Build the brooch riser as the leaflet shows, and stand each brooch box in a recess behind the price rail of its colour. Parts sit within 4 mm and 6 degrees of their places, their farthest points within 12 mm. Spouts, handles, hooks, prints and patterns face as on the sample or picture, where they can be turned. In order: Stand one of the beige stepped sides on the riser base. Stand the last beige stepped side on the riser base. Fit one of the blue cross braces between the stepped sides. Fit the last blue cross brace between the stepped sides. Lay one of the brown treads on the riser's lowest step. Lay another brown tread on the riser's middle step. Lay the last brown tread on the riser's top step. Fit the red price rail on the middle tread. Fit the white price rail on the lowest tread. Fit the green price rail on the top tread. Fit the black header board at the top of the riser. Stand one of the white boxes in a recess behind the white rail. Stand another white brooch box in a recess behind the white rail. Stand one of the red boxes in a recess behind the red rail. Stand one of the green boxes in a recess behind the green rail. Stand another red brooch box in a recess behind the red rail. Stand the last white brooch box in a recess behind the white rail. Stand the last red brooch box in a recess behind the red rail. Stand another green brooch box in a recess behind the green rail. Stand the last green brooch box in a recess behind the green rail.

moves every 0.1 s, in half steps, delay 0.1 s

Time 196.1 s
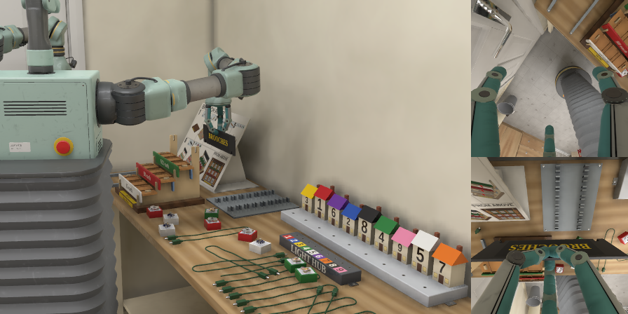C514 R479605768503600499492500400000t500494645i505502645m490506646e499552701 L341581786500600500600500509142t500582647i571459647m429459647e305532725

R388454563497502505500
R393458557497500505500
R405464552
R425478540498500504500
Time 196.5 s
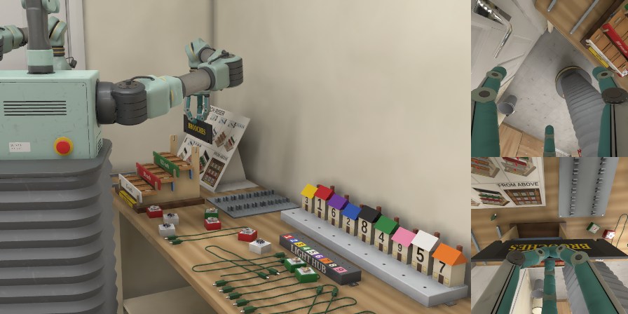C514 R461598779499600497491497400000t500494645i505502645m490506646e487548715 L341582786500600500600500509142t500582647i571459647m429459647e305532725

R448492527
R470506514
R487512504
R496512498
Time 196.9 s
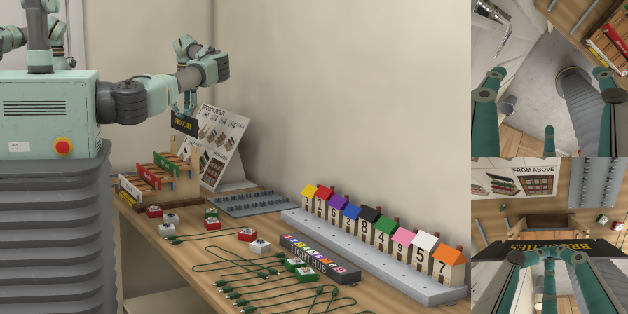C514 R451596785498600496491496401000t500494645i505502645m490506646e478546722 L340581786500600500600500509142t500582647i571459647m429459647e305532725

R497508496
hold
hold
hold
